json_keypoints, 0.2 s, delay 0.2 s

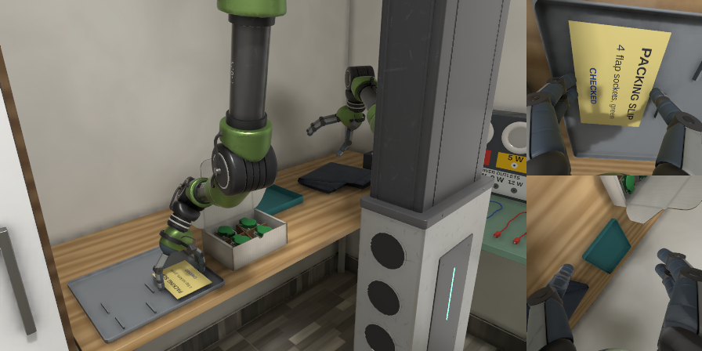R 427 -351 291, 53 41 -74, 37 67 64, 118, tips 0 -68 146, 12 67 147, -12 67 147. L 443 222 24, 0 -1 -100, 1 100 -1, 102, tips 0 59 146, 12 -59 147, -12 -59 147. Base. Camera -424 635 653, 72 -60 -35, -65 -76 -3
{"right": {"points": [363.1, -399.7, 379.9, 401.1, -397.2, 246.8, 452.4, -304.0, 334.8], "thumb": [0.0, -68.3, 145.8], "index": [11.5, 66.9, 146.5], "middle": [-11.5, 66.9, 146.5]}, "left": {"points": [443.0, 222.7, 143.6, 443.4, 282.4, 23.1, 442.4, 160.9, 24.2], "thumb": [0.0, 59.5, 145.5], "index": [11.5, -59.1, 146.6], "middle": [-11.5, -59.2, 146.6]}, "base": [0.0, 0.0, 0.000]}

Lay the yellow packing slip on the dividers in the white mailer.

{"right": {"points": [362.6, -399.7, 380.0, 400.9, -397.1, 247.1, 451.9, -304.2, 334.8], "index": [11.5, 66.2, 147.0], "middle": [-11.5, 66.2, 147.0]}, "left": {"points": [442.8, 223.3, 152.8, 443.3, 275.4, 32.3, 442.3, 168.9, 33.3], "thumb": [0.0, 55.6, 145.5], "index": [11.5, -55.2, 147.3], "middle": [-11.5, -55.3, 147.4]}, "base": [0.0, 0.2, 0.000]}
